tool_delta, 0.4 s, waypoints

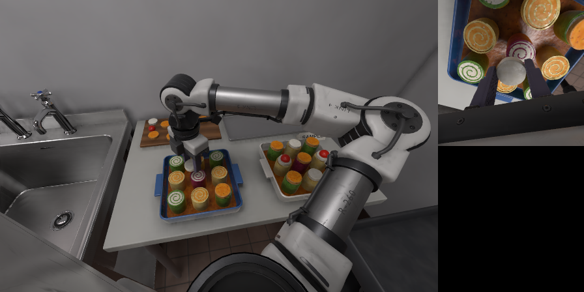R -80 400 327, 0 100 0, 71 0 -71, 40. Base. Head 22 45. Camera 509, 0 71 71, 100 0 0

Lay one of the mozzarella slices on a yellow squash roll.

R465570508500499498498 B500500500
